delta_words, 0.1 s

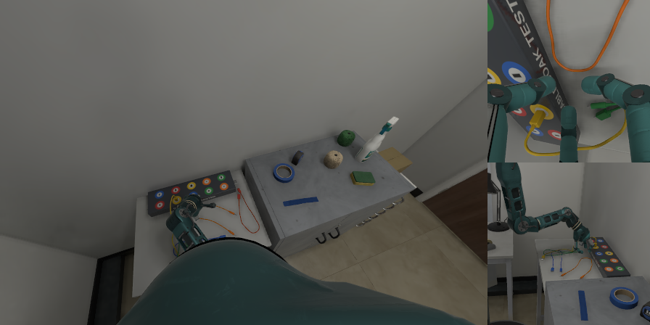R -253 793 331, -27 92 28, -45 13 -88, 33, tips 0 -25 152, 21 12 152, -22 13 152. Base. Camera 860, 0 79 61, 100 0 0

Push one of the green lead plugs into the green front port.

R down 1 near 1 tipaway 3 ccw 8 tipright 4 open 1t500499500i500500500m499500500 B500500500
